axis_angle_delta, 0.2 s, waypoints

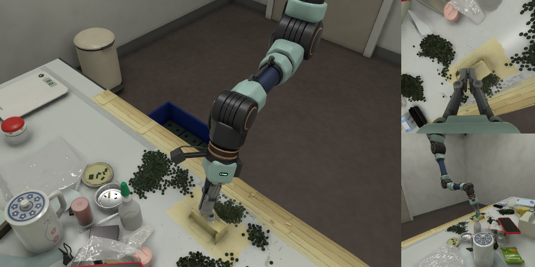R 248 -396 71, 21 -34 -91, -94 18 -29, 3. Base. Camera 647 -597 739, -65 30 -70, 41 91 1

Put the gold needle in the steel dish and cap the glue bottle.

position: -0.5 -0.5 1.9; rotation: 0.83 0.37 -0.42 0.3; gripper: 0.1
base: 0.0 0.0 0.0
